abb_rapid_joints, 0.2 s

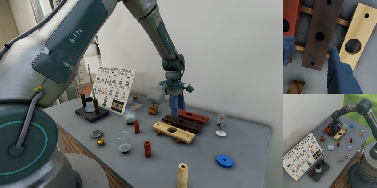R joints 10 39 99 -3 42 -88, 586 -112 80, -1 -3 -100, -98 17 1, 66. Torso joints 83. Base. Camera -23 -320 423, 79 51 -34, 52 -85 -7
MoveAbsJ [10.5,38.8,99.0,-3.1,42.5,-88.1], vmax, fine, tool0;
g_MoveTo 65.8;
Set_torso [83.5];
Set_base [0.0,0.0,0.0];

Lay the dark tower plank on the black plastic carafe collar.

MoveAbsJ [10.5,40.2,99.4,-3.7,40.4,-88.0], vmax, fine, tool0;
Set_base [0.1,0.2,0.0];
